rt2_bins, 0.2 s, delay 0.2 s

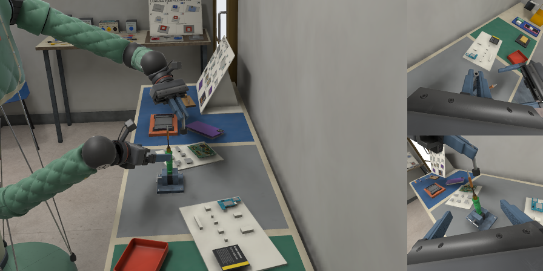R 699 -300 146, 54 75 -37, 81 -58 0, 110. L 787 -210 227, 48 -62 -62, -80 -61 0, 9. Base. Camera 903 -1485 743, -4 91 -42, 100 3 -2

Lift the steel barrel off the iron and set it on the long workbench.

0 128 128 128 128 128 128 0 142 136 98 128 129 131 255 128 128 128
